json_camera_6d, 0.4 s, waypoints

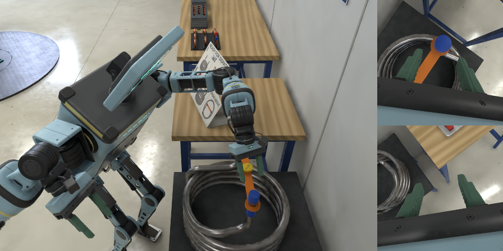R -227 243 784, 57 77 29, -44 58 -69, 59. L 214 169 1066, 20 96 22, -93 25 -27, 59. Base. Camera 1027, -2 -77 -64
{"right": {"position": [-0.227, 0.243, 0.784], "rotation": [0.695, -0.262, -0.669, -0.443, 0.578, -0.686], "gripper": 0.059}, "left": {"position": [0.214, 0.169, 1.066], "rotation": [0.318, 0.147, -0.937, -0.927, 0.255, -0.275], "gripper": 0.059}, "base": [0.000, 0.000, 0.000]}

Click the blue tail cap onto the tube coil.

{"right": {"position": [-0.227, 0.243, 0.784], "rotation": [0.701, -0.265, -0.662, -0.434, 0.579, -0.691], "gripper": 0.059}, "left": {"position": [0.203, 0.085, 1.065], "rotation": [0.305, 0.151, -0.940, -0.933, 0.243, -0.264], "gripper": 0.059}, "base": [0.000, 0.000, 0.000]}
